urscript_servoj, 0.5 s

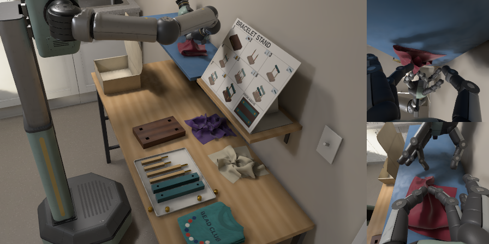R joints 84 22 -88 58 -51 38 136, 687 24 398, -1 81 -58, 100 2 1, 0, tips 0 -9 145, 23 78 145, 0 6 148, -23 78 145. L joints 92 23 -111 41 -45 62 -49, 722 111 387, -2 -78 -62, 100 -3 0, 59, tips 0 39 145, 23 -101 131, 0 -38 147, -23 -100 131. Torso joints 934. Base. Camera -4 -1436 1113, 33 72 -61, 92 -39 3
servoj([1.4717, 0.3814, -1.5355, 1.0086, -0.8816, 0.6635, 2.3706]) # right
rq_move(255) # right
set_thumb([0.000, -0.009, 0.145]) # right
set_index([0.023, 0.078, 0.145]) # right
set_middle([0.000, 0.006, 0.148]) # right
set_ring([-0.023, 0.078, 0.145]) # right
servoj([1.6031, 0.3937, -1.9360, 0.7242, -0.7830, 1.0834, -0.8499]) # left
rq_move(135) # left
set_thumb([0.000, 0.039, 0.145]) # left
set_index([0.023, -0.101, 0.131]) # left
set_middle([0.000, -0.038, 0.147]) # left
set_ring([-0.023, -0.100, 0.131]) # left
set_torso([0.934])
set_base([0.000, 0.000, 0.0000])

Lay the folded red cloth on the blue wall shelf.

servoj([1.4093, 0.4082, -1.4812, 1.0099, -0.8277, 0.7064, 2.3470]) # right
set_thumb([0.000, 0.001, 0.141]) # right
set_middle([0.000, -0.012, 0.139]) # right
servoj([1.6076, 0.4311, -1.8919, 0.7735, -0.7996, 1.0360, -0.8405]) # left
set_thumb([0.000, 0.040, 0.145]) # left
set_index([0.023, -0.103, 0.128]) # left
set_ring([-0.023, -0.103, 0.128]) # left
set_base([0.000, 0.000, 0.0001])
